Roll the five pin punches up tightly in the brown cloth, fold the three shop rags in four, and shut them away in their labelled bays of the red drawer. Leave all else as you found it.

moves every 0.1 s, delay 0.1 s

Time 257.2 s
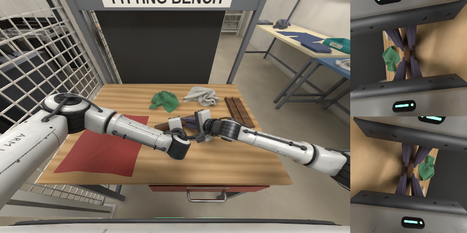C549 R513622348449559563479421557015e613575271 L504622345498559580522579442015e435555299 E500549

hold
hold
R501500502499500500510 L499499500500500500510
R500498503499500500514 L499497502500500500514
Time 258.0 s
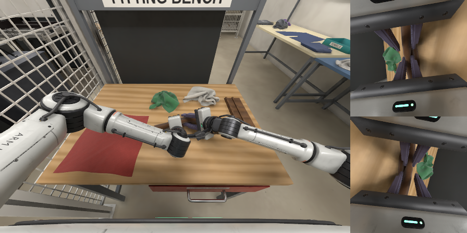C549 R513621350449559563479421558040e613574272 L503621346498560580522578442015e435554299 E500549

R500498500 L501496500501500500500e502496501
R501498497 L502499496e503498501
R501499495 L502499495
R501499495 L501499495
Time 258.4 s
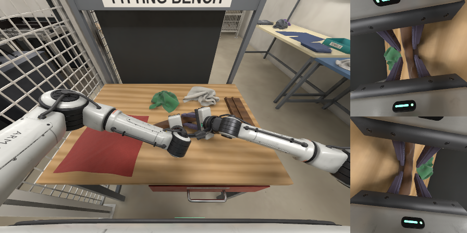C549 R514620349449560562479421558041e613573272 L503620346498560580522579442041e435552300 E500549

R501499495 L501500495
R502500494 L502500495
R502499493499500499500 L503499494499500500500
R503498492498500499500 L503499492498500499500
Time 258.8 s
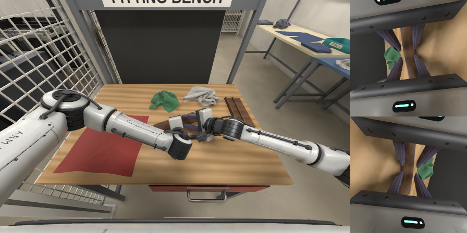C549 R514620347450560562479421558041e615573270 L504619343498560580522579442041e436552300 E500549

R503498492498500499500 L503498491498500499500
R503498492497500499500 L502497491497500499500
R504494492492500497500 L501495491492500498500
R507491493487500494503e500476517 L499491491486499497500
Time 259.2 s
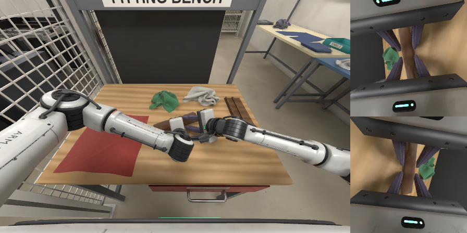C549 R516619343451564559477425562041e616572270 L505618339499564577523575438041e436552300 E500549

R507489493485501493500e497474520 L499489490484499496500
R508489492484501493500 L499489489484499495503
R508488491484500493500 L499489489484499495500
R507488492485501493500 L499489489484499496504
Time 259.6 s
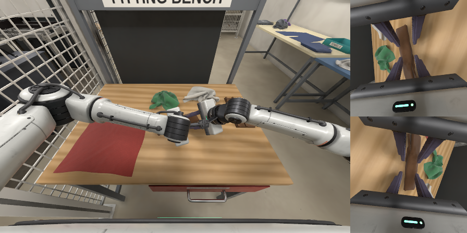C549 R519614340459580544471443577044e615562277 L505614335503580560529557423041e430548300 E500549

R506492497485501493500 L497492493484499496500
R506496502485500493503 L495495498484499496500
R505496504485500493500 L493497500485500496500
R505496504486500493500 L493497500485500497503
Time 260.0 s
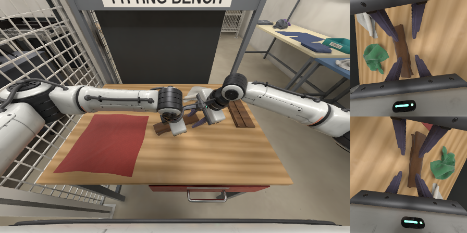C549 R522610339468592524467466588047e610556285 L504610332508592539533534412045e424546299 E500549

R505496503486501493500 L493496499484499497500
R506496503486501493503 L494496499484499496500
R506495503486500493500 L493496499485500496500e495497499
R505495503487500493500 L494496499486500496500
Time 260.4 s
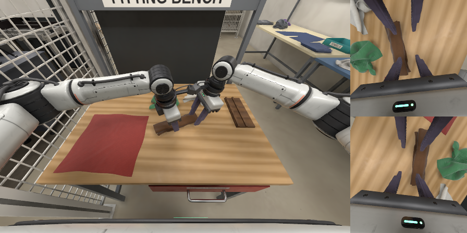C549 R525608341479598503465489593050e600551292 L500609332514598516534510407048e420546298 E500549

R503497502492500496500 L497496500492500498500
L499499500497500500503
L500500500500500500500
L500500500
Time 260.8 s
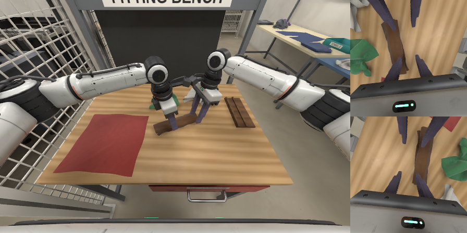C549 R526607341483598493465501594050e593549296 L499607332516599505534499406048e420545298 E500549

hold
hold
hold
R490506509499500502511 L502506514501500498510
R479512518499500503522 L505512528501500496521
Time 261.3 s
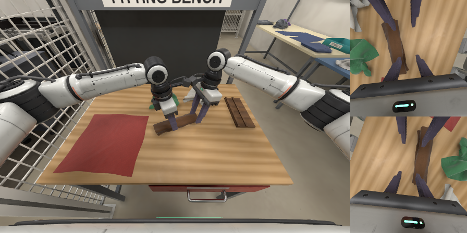C549 R526607341484598494465500594050e593549296 L499607332517598506534500406051e419545297 E500549

R474515522499500504500 L506515533501500496500
R475515520499501504526 L506515530502500496504
R482518514499501503500 L505518522502500497500
R489522508500500503500 L504522513502499497500
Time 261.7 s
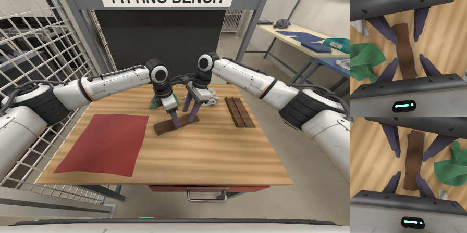C549 R516613349478597491465501594066e580551300 L501613344522597507534499406076e424549298 E500549

R495519504 L503519506
R498513501 L501513502
R499510500 L500509501
R500510500 L500510500
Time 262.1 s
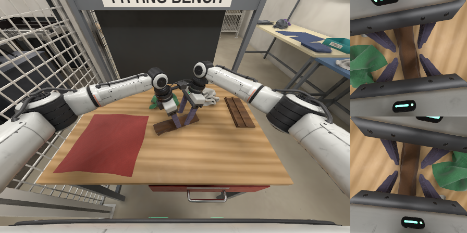C549 R513621352476597491465500594076e576555300 L503621348524597509535500406076e425553298 E500549

R500510500 L500510500
R501510500 L500509500
L500505500
R500501500
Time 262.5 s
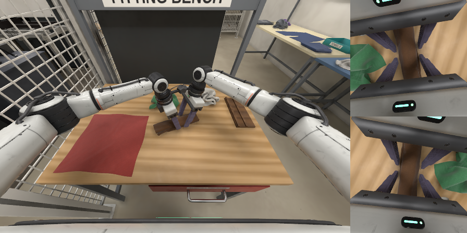C549 R513626352476597491465500594076e576557299 L503625348525597509535500406076e426555297 E500549

hold
R500500500
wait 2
R500497500500500500497 L500498499500500500497
R500495500500500500494e502494501 L500495499500500500494
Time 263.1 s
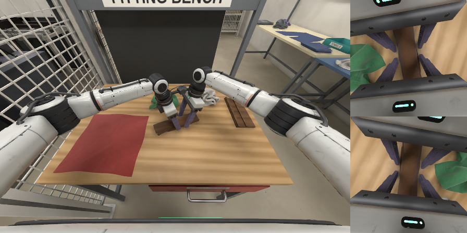C549 R513626352476597491465500594076e576557299 L503626348524597509535500406076e426556297 E500549

R500496501 L500496500
L500499501
L500500501
hold
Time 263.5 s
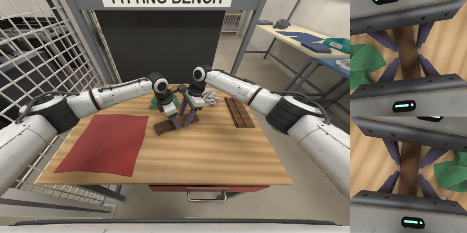C549 R513625352476597491465500594070e576556300 L502625348524597509535500406070e426555297 E500549

R499500500500500500497 L500499500500500500497
hold
R500500501 L499500501
R500501501 L500502501
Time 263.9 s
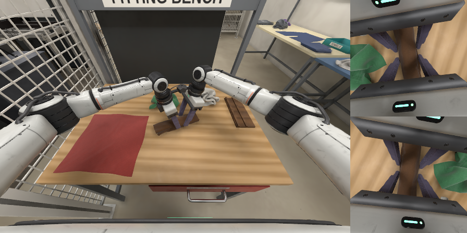C549 R512625352476597491465500594067e576556300 L502624348524597509535500406067e426555297 E500549

R500503500 L500503500
R500504500 L500503500
R500503500 L500503500500500500497
R500501500500500500497 L500502500
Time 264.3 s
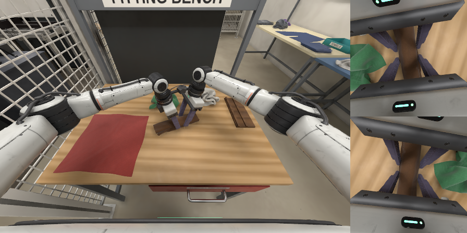C549 R512626352476597491465500594067e575556300 L502625348525597509535500406067e426555297 E500549

hold
R500500500500500500505
L500500501500500500495
R500500501500500500497 L499500501500500500495
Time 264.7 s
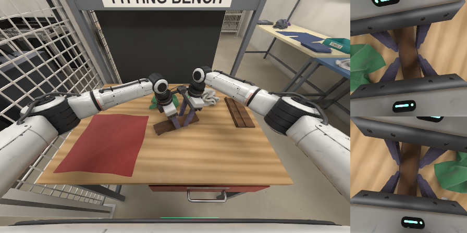C549 R512626352476597491465500594062e575556299 L502626348525597509535500406062e426556297 E500549

hold
R499500501 L500500501
R499500501500500500497 L500500501500500500497
hold
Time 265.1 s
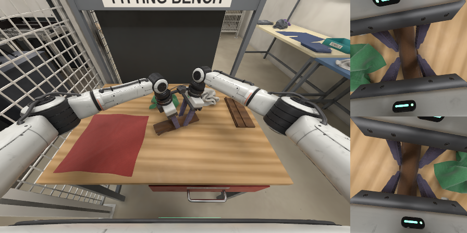C549 R512626352476597491465500594056e575556300 L502626349525597509535500406057e426556297 E500549

R500500501 L500500501
L500501501500500500497
L500501501500500500490
R499500501500500500497 L500500501500500500497
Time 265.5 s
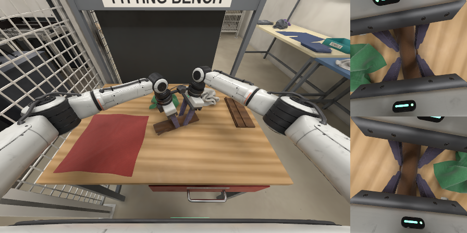C549 R512626353476597491465500594056e575556300 L502626349525597509535500406051e426556297 E500549

L500500501500500500503
R499500501500500500497 L499500501
R500500502 L499500501
R500500502500500500497 L500500501500500500493
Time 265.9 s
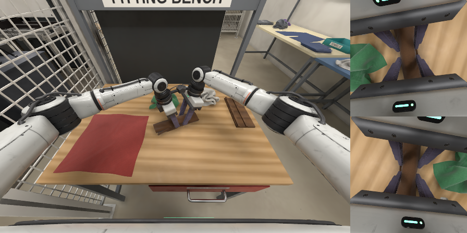C549 R512626353476597491465500594051e574556300 L502626349525597509535500406054e426556297 E500549

R500500502 L500500502
R499500502500500500494
R499500502 L499500502500500500490
R499500502501500500492
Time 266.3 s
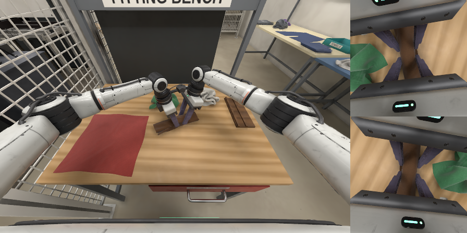C549 R512626354476597490465501594050e573556300 L502626350525597509535499406050e427556297 E500549

L500500501
R500501501500500500497 L500500501500500500496
L500500501
R499500501500500500497 L500500501500500500497
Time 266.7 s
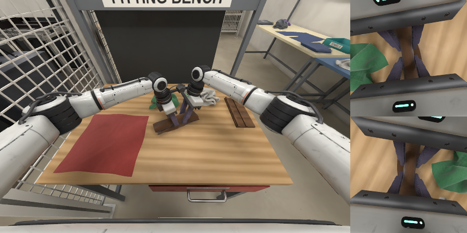C549 R512626354476597491465500594039e572556300 L501626351524597509535500406040e427556297 E500549

R499500502 L499500502
R499500502500500500497 L499500502500501500497
R499500502
L500500501
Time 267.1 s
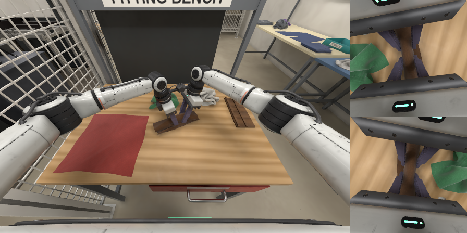C549 R511626355476597491465500594037e571556300 L501626351525597509534500406037e427556297 E500549

R500500501500500500496 L500500501500500500496
R500500501500500500509 L500500501500500500509
hold
hold
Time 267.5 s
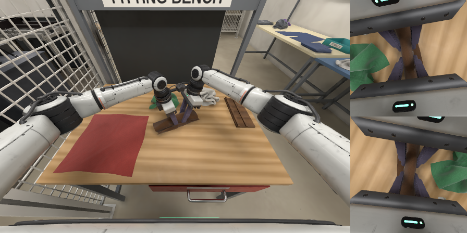C549 R511626355476597490465501594035e571556300 L501626351524597509534500406035e427556298 E500549

hold
hold
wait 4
R500500501500500500504 L500500501500500500504
R499500502500500500508 L499500502500500500507
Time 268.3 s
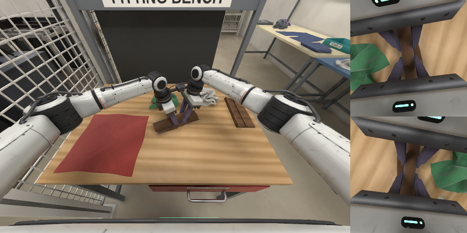C549 R511626355476597491465500594036e571556300 L501626352524597509534500406037e427556298 E500549

R499500503 L499500503
R499500503500500500510 L499500503500500500509
R498500503 L499500503
R498500503 L499500503
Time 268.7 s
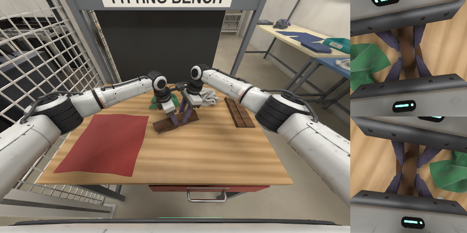C549 R511626356476597490465501594046e569555301 L501626353524597508534499406046e428555298 E500549

R499500503 L499500504
R499500504501500500504 L499501504501499500504
R499500504 L498501504
R499500503 L498500503500500500500
